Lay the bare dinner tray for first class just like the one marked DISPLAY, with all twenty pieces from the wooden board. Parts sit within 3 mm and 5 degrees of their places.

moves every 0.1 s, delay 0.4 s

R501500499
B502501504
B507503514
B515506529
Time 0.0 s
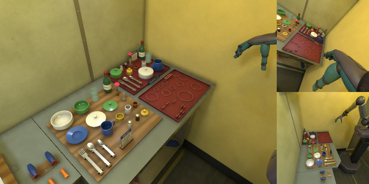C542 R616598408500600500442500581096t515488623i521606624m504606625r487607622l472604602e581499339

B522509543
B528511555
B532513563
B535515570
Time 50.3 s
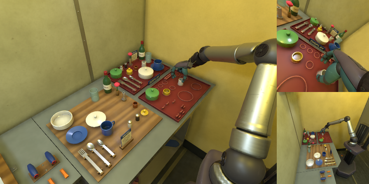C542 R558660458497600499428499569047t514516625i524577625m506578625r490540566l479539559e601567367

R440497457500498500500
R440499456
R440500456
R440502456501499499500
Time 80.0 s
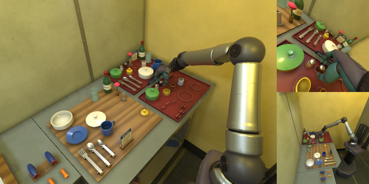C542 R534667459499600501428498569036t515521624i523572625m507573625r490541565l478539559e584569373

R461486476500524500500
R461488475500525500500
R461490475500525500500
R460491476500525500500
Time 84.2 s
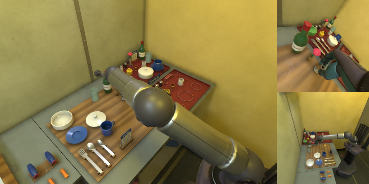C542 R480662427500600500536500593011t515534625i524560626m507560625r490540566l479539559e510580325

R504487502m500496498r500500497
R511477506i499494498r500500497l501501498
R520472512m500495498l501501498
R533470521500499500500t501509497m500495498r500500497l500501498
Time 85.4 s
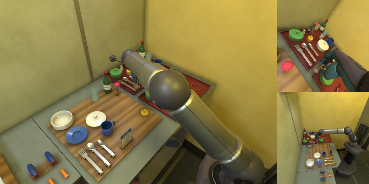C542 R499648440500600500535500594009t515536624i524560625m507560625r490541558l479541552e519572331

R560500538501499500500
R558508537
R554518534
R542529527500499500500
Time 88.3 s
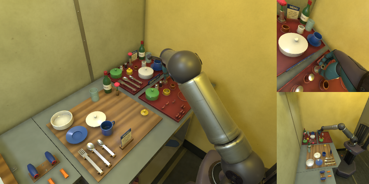C542 R542662467501600501533499594009t515535624i524559626m506559625r490543556l478541551e534574359

hold
R501501499
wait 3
Rt501506498i499497499m500497499
Rt500499500i500499500m500499500
Rt500498500i500502500m500502500
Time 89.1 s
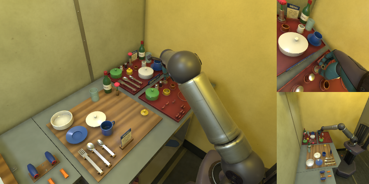C542 R542663467501600501533499594009t515535625i524559626m506559625r490543556l478541551e533574359

Rt500496500i500504500m500504500
Rt500493500i500508500m500509500r500499502l500499502
Ri500507500m500508500r500497503l501497503
R500499499501500500500i500504500m500504500r500498506l500498505
Rt500499500r500499504l500499503
R500495499i500499500l500500502
R500488499r500500502l501500502
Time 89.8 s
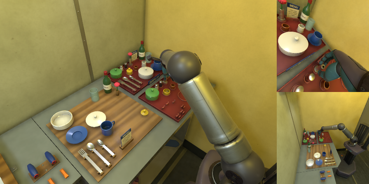C542 R542664467501600501533499594022t515529625i524565626m506565625r490542557l478541552e533574359

R498477495500499500500
R495465487500496500500r500500502l501500502
R489460474500492500500r500500502l500500502
R481461459500488500500r500500502
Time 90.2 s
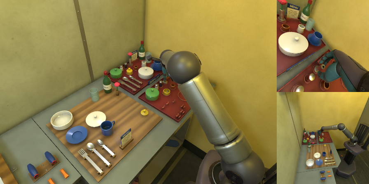C542 R542663467501600501533498594026t515526625i524567626m506567625r490540562l478539556e533574359

R474468447500484500500r500500502
R470476439499481500500
R468484435499480500500
R468490433499479500500
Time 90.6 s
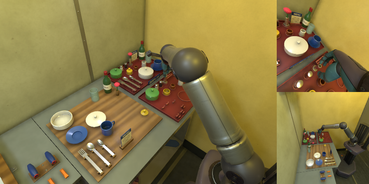C542 R539651460501600502526498596025t515527625i524567626m506567625r490540565l479539559e536566350

R467494432499479500500
R467496431499479500500
R467497431499479500500
R467499432499479500500
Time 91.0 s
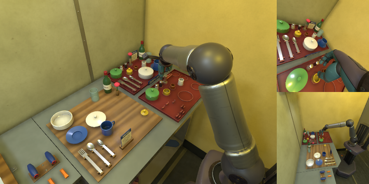C542 R528645441501600502505498600025t515527625i524567626m506567625r490540566l479539559e544555334

R467500432499479501500
R467501432499479501500
R467501432499479500500
R467502432499478500500
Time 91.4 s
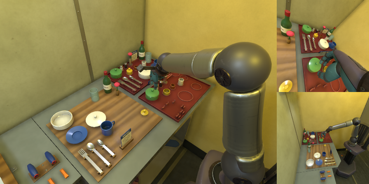C542 R519644422501600501485499599025t515527625i524567626m506567625r490540566l479539559e551550323

R468502432499479500500
R468503432499479500500
R468504432499479501500
R468505432499479501500
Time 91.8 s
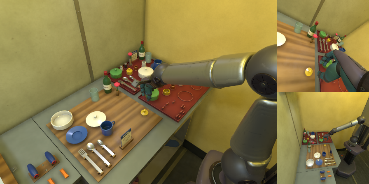C542 R507645397501600501460499592025t515527625i524567626m506567625r490540566l479539559e565545313

R469506436499480501500
R472506442499482500500
R478507454499485500500
R485508467500489500500
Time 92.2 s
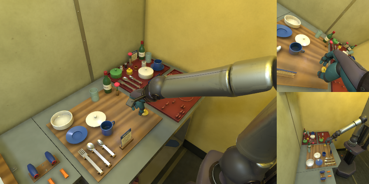C542 R497646378500600501442499581025t515527625i524567626m506567625r490540566l479539559e572544311

R491508480
hold
hold
hold
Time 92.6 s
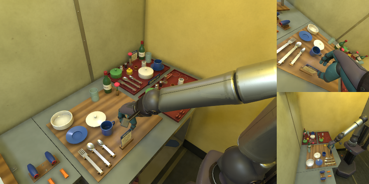C542 R489648361500600500427500569025t515527625i524567626m506567625r490540566l479539559e575544311

hold
hold
hold
hold
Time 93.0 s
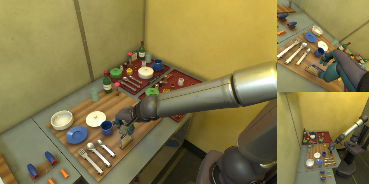C542 R487650357500600501425500566025t515527625i524567626m506567625r490540566l479539559e573544311

R501499502
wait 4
R501507500499499500500t500506500i500494500m501496501
R501515500
R501519500t500506500i500493500m500495500
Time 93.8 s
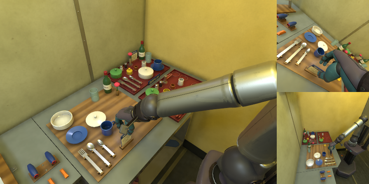C542 R487649357500600501425500566025t515527625i524567626m506567625r490540566l479539559e573544311

R501518500t500505500i500493500m500494500
R501512500t500505500i500493500m500494500
Rt500505500i500493500m500494500
Rt500505499i500494499m500494499
Rt500505499m500494499
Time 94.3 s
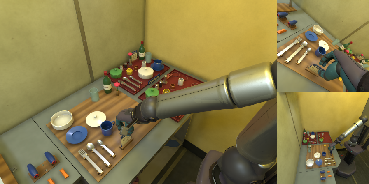C542 R487653357500600500424500565015t515532625i524561626m507563626r490540566l479539559e570545310

Rt500502499m500499499
Rt501506498i498495498m500499499r500500499
Rt501511496i498493497m499498498r500500497l501500498
Rt501512496i498492497m499496498
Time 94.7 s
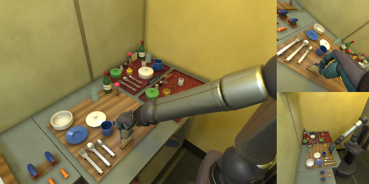C542 R487656357500600500424500565001t515538625i525553626m506554625r490540566l479539559e567545310

Rr500500497l501501497
R501498500r500500497
R501493500r500500497l501500498
R502486501r500500497l500500498
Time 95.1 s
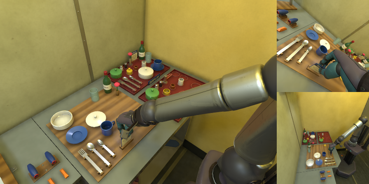C542 R487656357500600500424500565000t515539624i525552626m506553624r490540564l479539558e567545310

R504475505
R507466513501499500500r500501497l500500498
R514462527
R521463541502500499500l500501498
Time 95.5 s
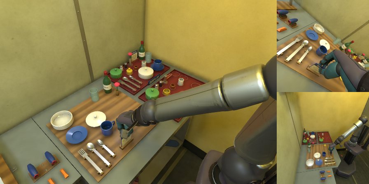C542 R487655357500600500424500565000t515539624i525552626m506553624r490540561l479539555e567545310

R527468552502500499500r499501498
R530472558503500498500
R531476561
R532478562503500498500r500502499l500501499
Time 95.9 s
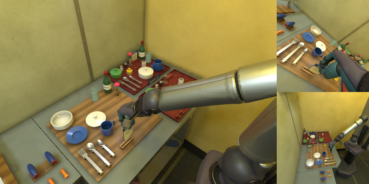C542 R489645362500600501424500565000t515539624i525551625m506554624r491541558l479540553e576544311

R532481563503500498500
R532482563504500498500
R533484564e468502506
R533484564504500499500e464503510
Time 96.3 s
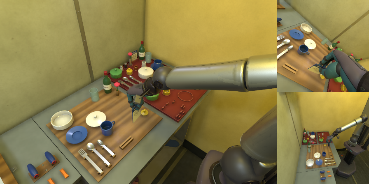C542 R498636380502600503424500565000t514539624i525551625m506554624r490542556l478541552e580544312

R533485564504500499500
R532485564504500498500
R533487564504500498500
R533488564
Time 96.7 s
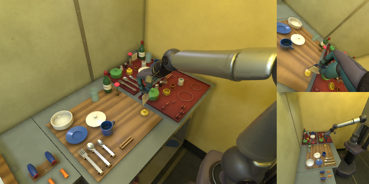C542 R508631401504600506424499566000t514539624i525551625m506554624r490543555l478542551e573544313

R533490564503500499500
R533491564503500499500
R533494564503500499500
R533496564504500498500e483521552
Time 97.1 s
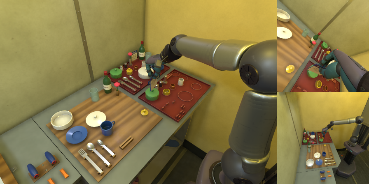C542 R520626424506599510425498566000t514539624i525551625m506554624r490543555l478542551e559547322

R533500564e487524555
R533505564504500498500e492527556
R533513562e498530557
R531522559503500499500t502511497m500495498e503532556
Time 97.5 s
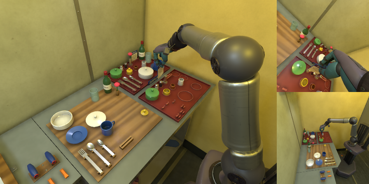C542 R530624445507599513424497565000t514539624i525551625m506554624r490543555l478542551e552552337

R528535551503500499500e505532551
R523546542e506531545
R517552529e504526535
R511552518502500500500e503521526
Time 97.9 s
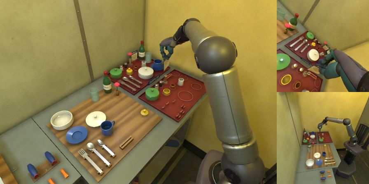C542 R539626463509598515424497565000t514539624i525551625m506554624r490543555l478542551e550559351

R506544508
R503535503
R502521500
hold
